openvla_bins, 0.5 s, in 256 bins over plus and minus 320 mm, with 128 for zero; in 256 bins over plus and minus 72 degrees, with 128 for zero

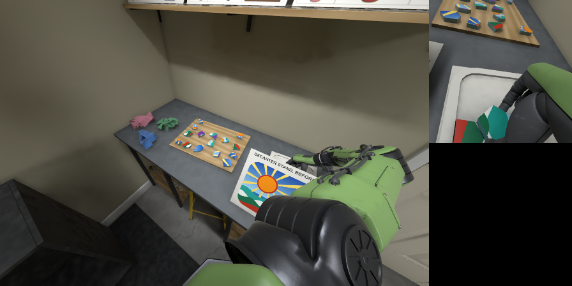R 419 155 776, -20 79 59, -59 -57 57, 25, tips 16 20 124, 15 74 125, 6 45 63, -10 43 55. Base. Head -40 45. Camera 710, 0 -70 -72

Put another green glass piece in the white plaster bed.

128 128 128 128 128 128 70 128 123 129 128 133 129 128 128 128 128 128 128 128 128 128 128 128
